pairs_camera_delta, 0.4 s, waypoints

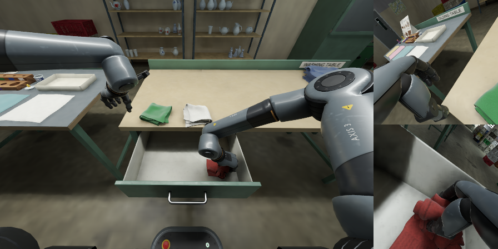R 188 201 620, 0 66 76, 100 5 -4, 14, tips 17 30 124, 25 62 125, 6 61 125, -13 55 121. L -274 -80 534, -8 59 81, 85 46 -25, 54, tips 17 -12 123, 27 -82 124, 6 -82 125, -16 -82 121. Base. Head 0 45. Camera 1238, 0 -71 -71

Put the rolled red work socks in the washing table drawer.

R: position x=-3 y=-1 z=-1 rotation rx=-0.2 ry=+2.6 rz=-2.6 grip=-14 thumb thumb_x=-1 thumb_y=+3 thumb_z=-1 index index_x=+0 index_y=-3 index_z=-1 middle middle_x=+0 middle_y=-2 middle_z=-1 ring ring_x=+0 ring_y=+0 ring_z=+0 | L: position x=+0 y=+0 z=+0 grip=+1 thumb thumb_x=+0 thumb_y=+0 thumb_z=+0 index index_x=+0 index_y=+0 index_z=+0 middle middle_x=+0 middle_y=+0 middle_z=+0 ring ring_x=+0 ring_y=+0 ring_z=+0 | base forward=+0 left=+0 turn_left=+0.0
